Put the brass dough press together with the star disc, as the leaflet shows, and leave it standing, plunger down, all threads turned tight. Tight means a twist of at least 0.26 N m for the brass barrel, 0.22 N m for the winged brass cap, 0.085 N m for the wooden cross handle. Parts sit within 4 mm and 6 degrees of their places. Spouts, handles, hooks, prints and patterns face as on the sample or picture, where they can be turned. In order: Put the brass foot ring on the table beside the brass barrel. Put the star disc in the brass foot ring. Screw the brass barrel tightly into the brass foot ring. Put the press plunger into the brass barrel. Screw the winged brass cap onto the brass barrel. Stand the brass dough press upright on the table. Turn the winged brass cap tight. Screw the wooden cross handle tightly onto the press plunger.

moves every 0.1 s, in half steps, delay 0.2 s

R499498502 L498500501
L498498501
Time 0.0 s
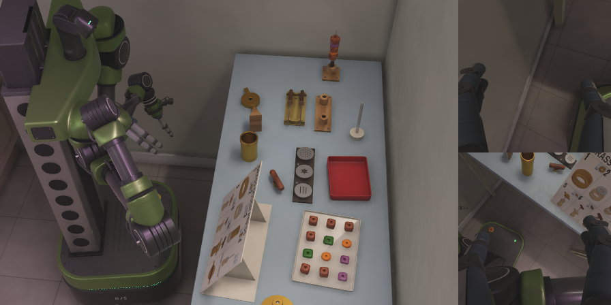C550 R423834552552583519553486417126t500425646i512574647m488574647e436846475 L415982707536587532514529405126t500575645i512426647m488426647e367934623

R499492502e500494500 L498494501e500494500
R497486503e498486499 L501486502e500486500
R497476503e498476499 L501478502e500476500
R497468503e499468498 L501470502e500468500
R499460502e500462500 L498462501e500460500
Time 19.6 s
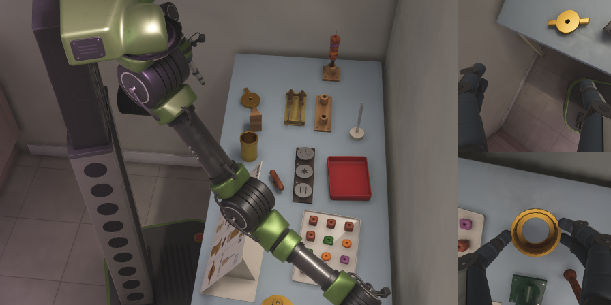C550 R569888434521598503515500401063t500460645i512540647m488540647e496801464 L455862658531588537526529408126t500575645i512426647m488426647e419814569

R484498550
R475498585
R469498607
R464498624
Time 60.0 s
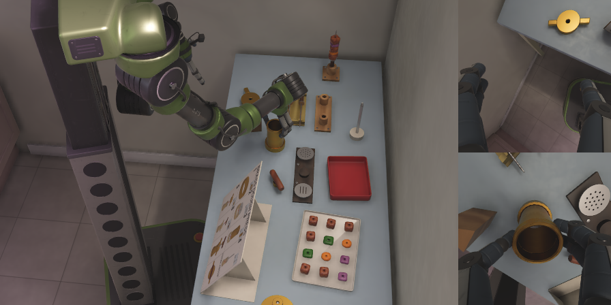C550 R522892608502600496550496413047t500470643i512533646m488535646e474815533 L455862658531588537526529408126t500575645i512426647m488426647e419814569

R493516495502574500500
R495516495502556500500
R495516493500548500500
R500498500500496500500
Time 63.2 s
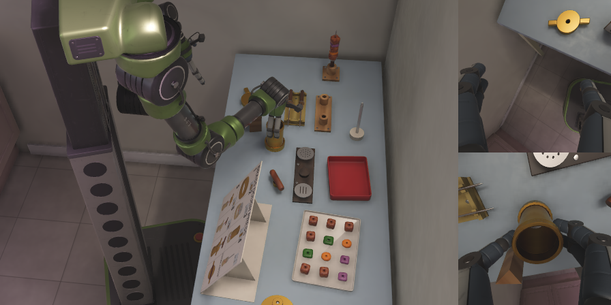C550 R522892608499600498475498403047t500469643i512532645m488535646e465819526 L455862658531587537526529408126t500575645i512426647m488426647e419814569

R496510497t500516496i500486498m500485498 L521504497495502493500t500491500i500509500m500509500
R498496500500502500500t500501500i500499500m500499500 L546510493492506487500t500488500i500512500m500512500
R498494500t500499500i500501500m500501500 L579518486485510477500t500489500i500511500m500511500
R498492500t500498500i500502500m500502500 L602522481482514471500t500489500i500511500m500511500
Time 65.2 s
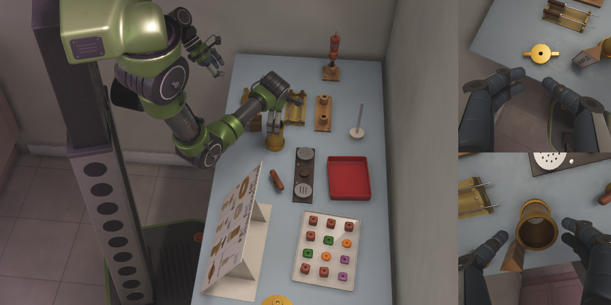C550 R522886608500600498477498403074t500454645i512545647m488546646e465820525 L475866654551583522522513403021t500518644i512481645m488481645e414817577

R498486498 L510502504501502496500i500497501m500497501
R498462498 L530504515504504490500
R501448492500490500500 L560508530505506481500
R504454484502476500500 L589512542508508473500t500501500
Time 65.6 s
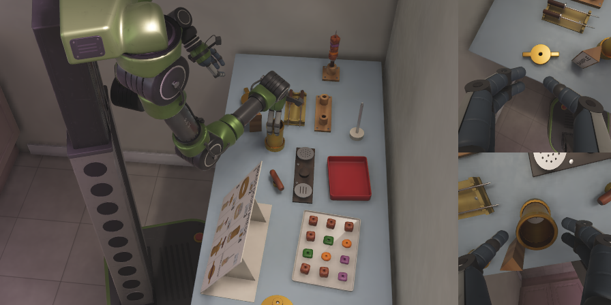C550 R522884608500600498477498403074t500454645i512545647m488546646e464820525 L477867655553582522521513403026t500522646i512479646m488479646e414818578

R511468471502462498500 L612512546509510467500
R519482458503454496500 L625508542510510463500
R536490439502458490500 L633504531508510463500
R554498413502470484500 L635498517506508460500
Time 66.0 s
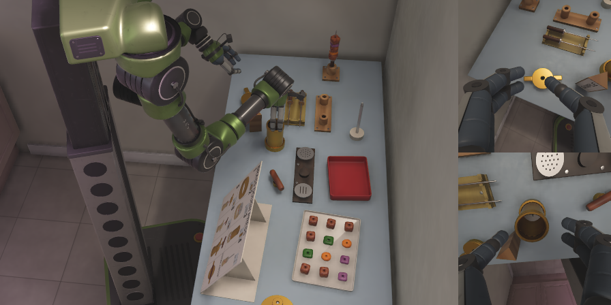C550 R524877604501600499494499400074t500454645i512545647m488546646e465820523 L495869662567570523518514403028t500523646i512478646m488478646e415821590

R565502393501486478500 L637496503504508462500
R569500381502496476500 L637494489502508462500
R567494379502502474500 L636492475502508464500
R566486377502504474500 L633492462499506465500
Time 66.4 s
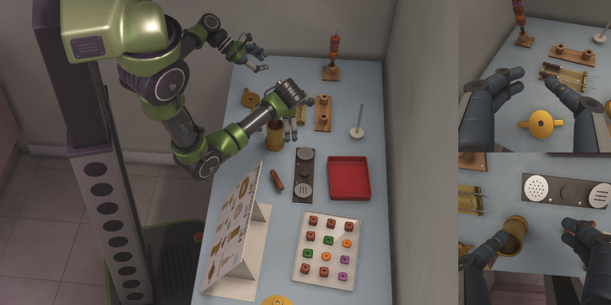C550 R536877586514599501507500400074t500454645i512545647m488545646e462822515 L522868664583551520516512402028t500523646i512478646m488478646e419824601

R562482376500506472500 L629494449497504469500
R558478373500506472500 L625496438496504473500
R554476375500504472500 L619500427496502475500
R552472375500504472500 L614504417494502477500
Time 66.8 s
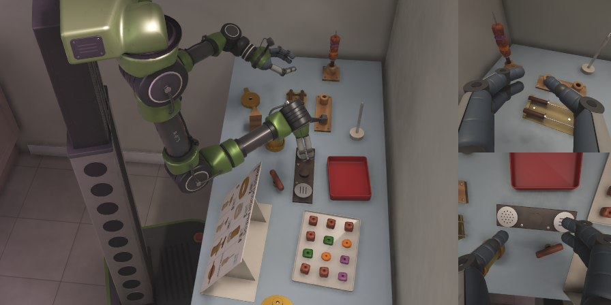C550 R547874565529596502505501400074t500454645i512545647m488545646e456824507 L544867656592536518516508402028t500523646i512478646m488478646e424824610

R550472376500504474500 L608512407493500481500
R549472378498504473500 L601518398492500487500
R543474393499504478500 L592524393493498491500
R533478416499504482500 L584528388495496495500
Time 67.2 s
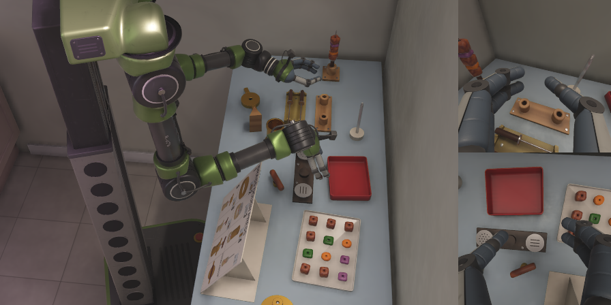C550 R555870546542591502503501400074t500454645i512545647m488545646e450824503 L561869642595528517516503401028t500523646i512478646m488478646e432824614

R521486445500502488500 L574534386496494497500
R511492471 L565540385496494501500
L550540399497494506500
L537532419
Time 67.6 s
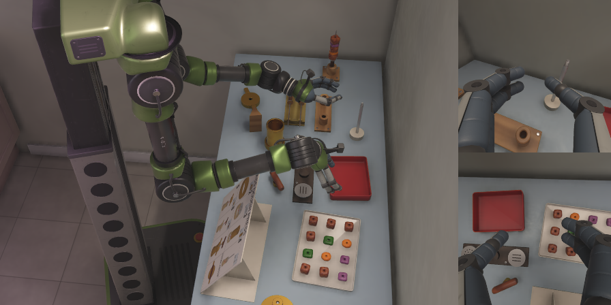C550 R561867535550587501502500400074t500454645i512545647m488545646e448824503 L576875621594526519520500402028t500523646i512478646m488478646e442823614

L522520447499498506500
L511510471
L502504490500500502500
hold
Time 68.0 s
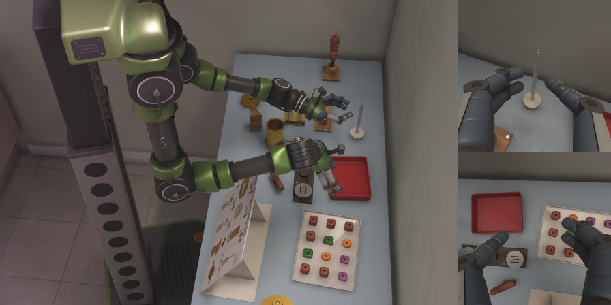C550 R561867535550587501502500400074t500454645i512545647m488545646e448824503 L580879612593529521522500402028t500523646i512478646m488478646e448822613

hold
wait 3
L500496502
hold
hold
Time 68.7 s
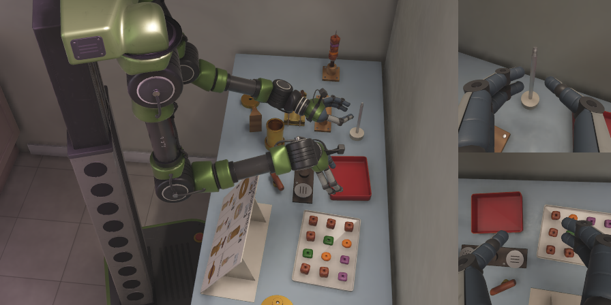C550 R561867535550587501502500400074t500454645i512545647m488545646e448824503 L580879612593529521522500402028t500523646i512478646m488478646e448822613

hold
L510504504501500494500
L521508507504500488500
L539512512504500486500
L548512514504500486500
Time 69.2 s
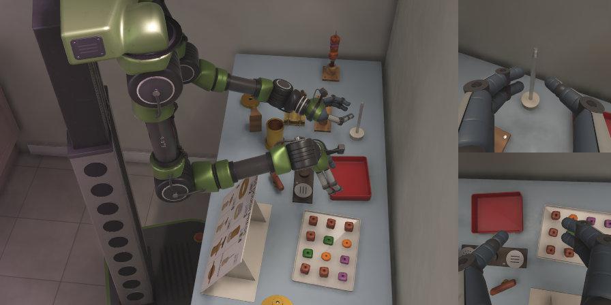C550 R560867535550587501502500400074t500454645i512545647m488545646e448824503 L581879613594528521521500402028t500523646i512478646m488478646e451821613

L548506514
L539502512
L521498507
L508498503
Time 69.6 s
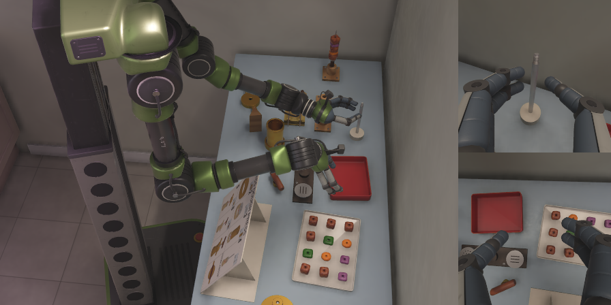C550 R561867535550587501502500400074t500454645i512545647m488545646e448824503 L589881615596521521521500402028t500523646i512478646m488478646e465816614

hold
hold
hold
Lt500495500i500504500m500504500
